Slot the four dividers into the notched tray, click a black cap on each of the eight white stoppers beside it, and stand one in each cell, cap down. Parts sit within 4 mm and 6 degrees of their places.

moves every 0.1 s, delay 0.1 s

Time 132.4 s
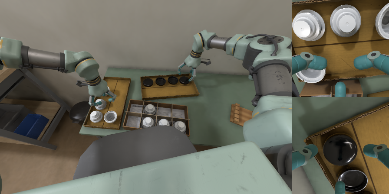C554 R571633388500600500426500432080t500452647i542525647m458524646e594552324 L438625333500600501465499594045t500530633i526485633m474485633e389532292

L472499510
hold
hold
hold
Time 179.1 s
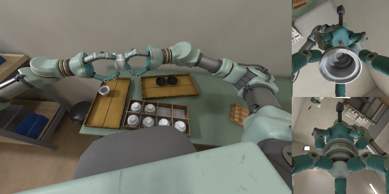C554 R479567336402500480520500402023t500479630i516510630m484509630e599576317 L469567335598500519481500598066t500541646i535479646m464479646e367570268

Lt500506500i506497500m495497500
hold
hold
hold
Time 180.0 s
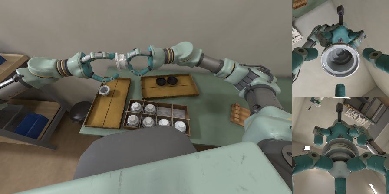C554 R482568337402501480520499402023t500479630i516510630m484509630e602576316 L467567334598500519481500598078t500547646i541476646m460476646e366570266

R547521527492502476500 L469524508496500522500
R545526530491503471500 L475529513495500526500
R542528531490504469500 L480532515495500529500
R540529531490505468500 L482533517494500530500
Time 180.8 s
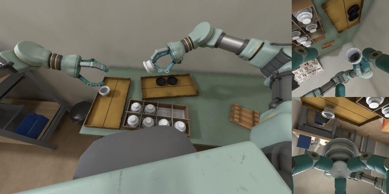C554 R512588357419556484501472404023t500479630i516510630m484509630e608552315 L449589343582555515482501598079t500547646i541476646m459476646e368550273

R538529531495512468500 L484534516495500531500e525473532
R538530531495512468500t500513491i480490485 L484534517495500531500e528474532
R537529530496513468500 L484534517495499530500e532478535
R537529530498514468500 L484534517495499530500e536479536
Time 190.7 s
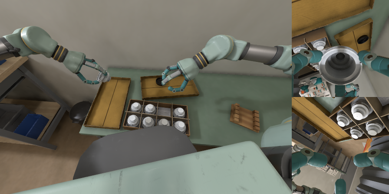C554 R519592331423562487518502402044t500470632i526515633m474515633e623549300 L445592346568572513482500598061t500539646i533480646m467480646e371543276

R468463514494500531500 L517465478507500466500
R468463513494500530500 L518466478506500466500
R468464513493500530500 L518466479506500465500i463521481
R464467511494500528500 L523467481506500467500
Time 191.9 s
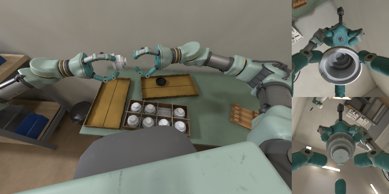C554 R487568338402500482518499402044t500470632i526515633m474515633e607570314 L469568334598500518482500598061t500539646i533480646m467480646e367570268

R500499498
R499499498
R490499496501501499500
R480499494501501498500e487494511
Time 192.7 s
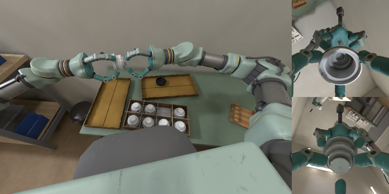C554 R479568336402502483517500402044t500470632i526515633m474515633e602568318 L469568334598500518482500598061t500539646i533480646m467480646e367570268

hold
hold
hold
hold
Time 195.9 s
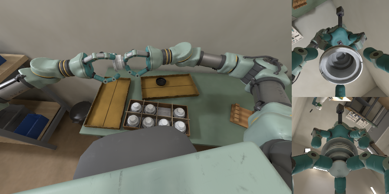C554 R478568336402502483517500401023t500478631i517509632m483509632e601568318 L469568334598500518482500598081t500549646i542476646m458476646e367570268

R514498501500500499500t500511493m515491489 L489499497
R527500505499500498500t500512493i484491489m515490489 L477500494500500501500
R536507513497501491500i484490488m516490488 L463504490499500507500
R539515520494501482500 L455509487498500514500
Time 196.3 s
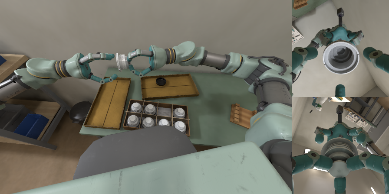C554 R483568337402504483517499401023t500479631i516509632m483509632e604567317 L465568333598501518482500598081t500549647i542476647m458476646e366570266

R535522525492502475500 L453515485496500521500
R530526528491503471500 L455520484495500526500
R527529530490505469500 L458522484494500529500e490463483
R525529530490506468500 L459523485494500530500e492465486
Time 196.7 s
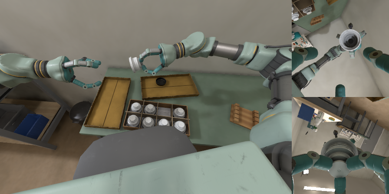C554 R495577346405528484513486402023t500479631i516509632m483509632e609556315 L450574329595524518481500598081t500549647i542476647m458476646e360561257

R525529530491507468500 L459522485494500531500
R525529530492508468500 L459522485494500531500
R524530530493510468500 L460522485494500531500
R524530529493511468500 L461523485494500530500
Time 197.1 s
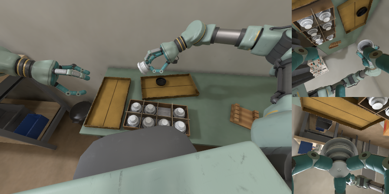C554 R504589357422561486495472404023t500479631i516508632m483509632e602541319 L434584324579559515481500598081t500549647i542476647m458476646e358549251

R524530529494512468500 L461523485494500530500
R523530530495512469500 L461523485495501530500
R523530530497513469500 L461523485495500531500
R523530529498514469500 L462524485494500531500
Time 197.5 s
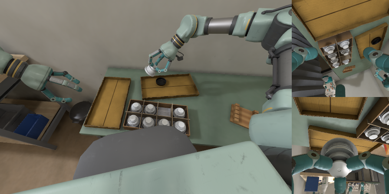C554 R511599366443581490475471408023t500479631i516508632m484509632e594533322 L422592320559580511482500598081t500549647i542476647m458476646e358545249

R523530529499515469500e456493516 L462524485494500531500
R523530529500515470500e457503516 L462524485494500530500
R523532529501516470500e457514517 L463523485495501530500
R522534528502515472500t500513492i484490489m515489489e458521516 L466522486495500528500
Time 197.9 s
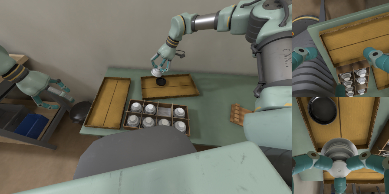C554 R520610376473596495452482414023t500479631i516508632m484509632e581530327 L408601315528596505481500598081t500549647i542476647m458476646e358541249

R518535523503513477500e463526515 L472518488496500524500
R513534516503509483500e471526511 L479513491497500518500
R508524508502505490500 L488507494498500511500
hold
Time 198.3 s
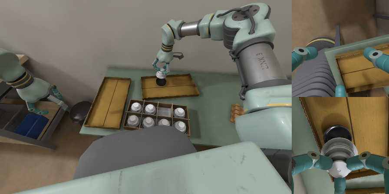C554 R526621384497600499438498422023t500479631i516508632m483509632e570536331 L398607311503600501481500598081t500549647i542476647m458476646e359539251

R502503500501501498500
hold
hold
hold
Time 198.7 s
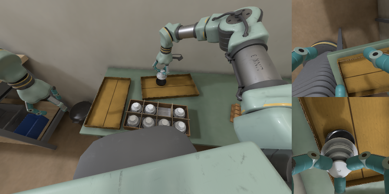C554 R527624384500600500437500423023t500479631i516508632m483509632e568538332 L397608311500600500481500598081t500549647i542476647m458476646e359538252

hold
hold
L502499499
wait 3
R502510498
R503520498
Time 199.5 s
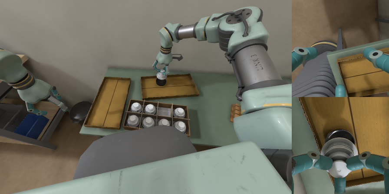C554 R527624384500600500437500422023t500479631i516508632m483509632e568538332 L397608311500600500481500598081t500549647i542476647m458476646e360538252

R503528497
R503528498
R502525498
R502520498 L501498499
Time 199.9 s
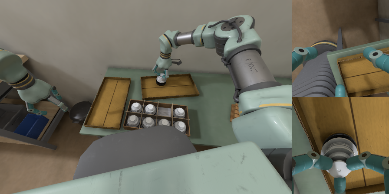C554 R527632384500600500437500423023t500479631i516508632m483509632e567543333 L397608311500600500481500598081t500549647i542476647m458476646e359538252

R501516498
R501515498
R501515498
R501518498t500513492m515488489
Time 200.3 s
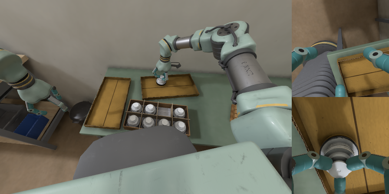C554 R527637385500600501437500423023t500479631i516508631m483509631e567547334 L397608311500600500481500598081t500549647i542476647m458476646e360538252

R501519498t500514493i480490486m520490486
Rt500516491i478489484m522489483
Rt500518490i477488482m523488481
Rt500519489i475487481m525487480
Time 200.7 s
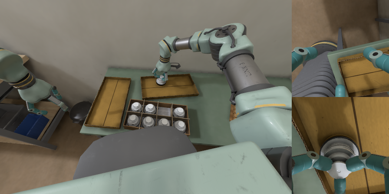C554 R527638386500600501436501423022t500479629i516508629m484509629e566549335 L397608312500600501481500598081t500549647i542476647m458476646e360539254

Rt500520489i474486480m525486479
hold
R502509497
R502496497
R502478496
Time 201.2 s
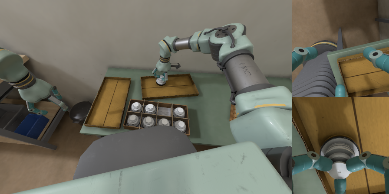C554 R527637386500600501436501423022t500479629i516508629m484509629e566549335 L397608312500600500481500598081t500549647i542476647m458476646e360538254

R501456496
R501440487500496500500t500519488i475487479m524486479
R501439470500489500500t500517489i477488481m522487482
R502454452500482500500t500516490i478488483m521488484
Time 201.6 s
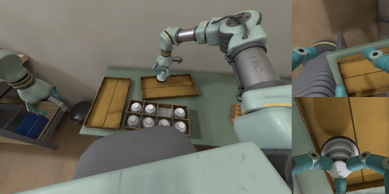C554 R527622381500600500440500420022t500479631i516508630m484509630e571536331 L397608311500600500481500598081t500549647i542476647m458476646e360538251

R502472439499476500500t500515491i479489484m520488485
R501488432499473500500t500514492i480489486m519489486
R501496428499472500500i481490486m519489486
R501499427499471500500t500514492m518489487e527494488
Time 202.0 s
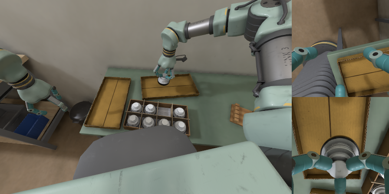C554 R527616361500600500465501406023t500479631i516508631m484509631e582527326 L397608311500600500481500598081t500549647i542476647m458476646e359538252

R501498426500471500500i481490486m518490487
R500499426500471500500i482490487
R500499426500471500500t500513492
R501502433499473500500m518490488
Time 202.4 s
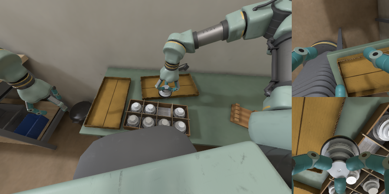C554 R527615340500600501493501400023t500478631i516508631m484509631e587525323 L397608311500600500481500598081t500549647i542476647m458476646e359538252

R501505445499478500500
R501506462499485500500
R501505478
hold
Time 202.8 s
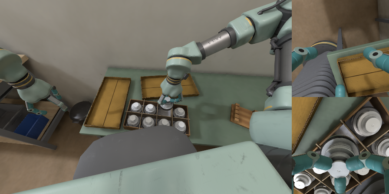C554 R527617323500600501517501401023t500478631i516508631m484509631e589525322 L397608311500600500481500598081t500549647i542476647m458476646e359538252

hold
hold
hold
R500509500
R499520500499499501500
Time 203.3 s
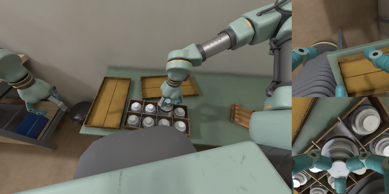C554 R527618321500600500518500402023t500478631i516508631m484509631e589525322 L397608311500600500481500598081t500549647i542476647m458476646e359538252

R499529500
R499533500e497532510
R500533499e497533509
R501531499
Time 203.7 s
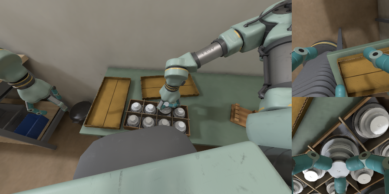C554 R526627322500600499519499402023t500478631i516508631m484509631e588532325 L397608311500600500481500598081t500549647i542476647m458476646e360538252

R501526499
R501520499
R501512499
hold
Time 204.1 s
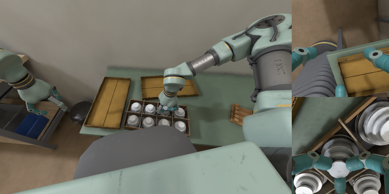C554 R526636322500600499519499402023t500478631i516508631m484509631e587540327 L397608311500600500481500598081t500549647i542476647m458476646e359538252

hold
hold
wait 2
Rt500507496i490495494m510494494
Rt500500501i499500500m501500500
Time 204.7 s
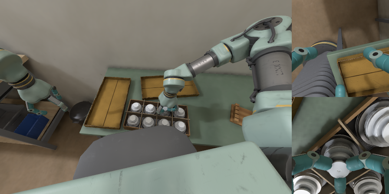C554 R526637322499600499519500402023t500478631i516508631m484509631e587542327 L397608311500600500481500598081t500549647i542476647m458476646e360538252

Rt500498500i501500500m499500500
Rt500497500i501501500m498501500
Rt500496500i502501500m497501500
Rt500493500i507505500m492504500
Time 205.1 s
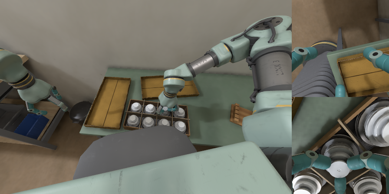C554 R526637322500600499519499402027t500476631i518509631m482510632e587542327 L397608311500600500481500598081t500549647i542476647m458476646e359538252

Rt500492501i509506501m491505501
Rt500497501i509506501m492505501
R500493499i507505502m497502501
R500481499i502502501
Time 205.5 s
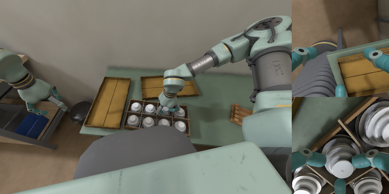C554 R526637322500600499519499402044t500469632i526514632m474515632e587542327 L397608311500600500481500598081t500549647i542476647m458476646e360538252

R506466502i499500500m501500500
R516455507i498499500
R530454514i498499500
R544460522e546482469
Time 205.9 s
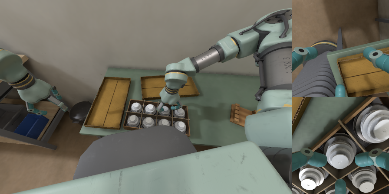C554 R529627323499600500519500402045t500470633i527516632m474515632e593533322 L397608311500600500481500598081t500549647i542476647m458476646e360538252

R554468527500501500500e551493465
R559472530e552502463
R559474530e545503464
R558475529e537502467
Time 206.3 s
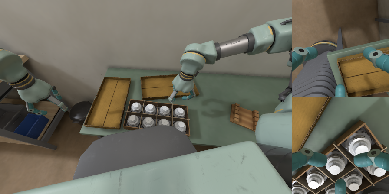C554 R546616332499600500518500402044t500470633i526515632m474515632e611532310 L397608311500600500481500598081t500549647i542476647m458476646e359538252

R551477526501500499500e529505473
R541481521e521506480
R528487513
R515492507
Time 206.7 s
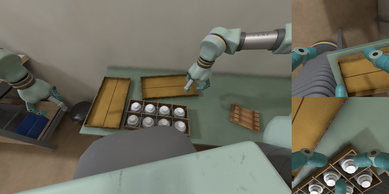C554 R560610340499600500518500402044t500470633i526515632m474515632e618533303 L397608311500600500481500598081t500549647i542476647m458476646e359538252

R506496502
hold
hold
hold
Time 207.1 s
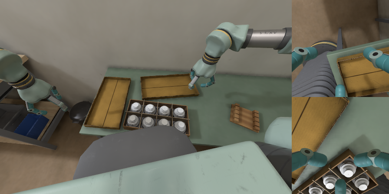C554 R564608342500600500518500402044t500470633i526515632m474515632e620533301 L397608311500600500481500598081t500549647i542476647m458476646e359538252

hold
hold
hold
hold
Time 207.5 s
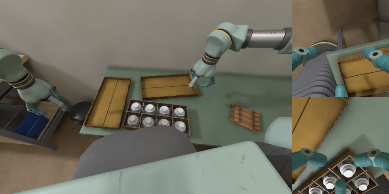C554 R564608342500600500518500402044t500470633i526515632m474515632e620533301 L397608311500600500481500598081t500549647i542476647m458476646e359538252

hold
hold
hold
hold
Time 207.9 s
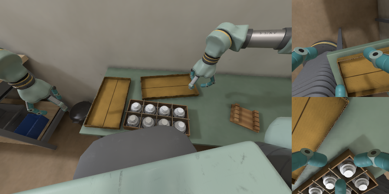C554 R564608342500600500518500402044t500470633i526515632m474515632e620533301 L397608311500600500481500598081t500549647i542476647m458476646e359538252

done
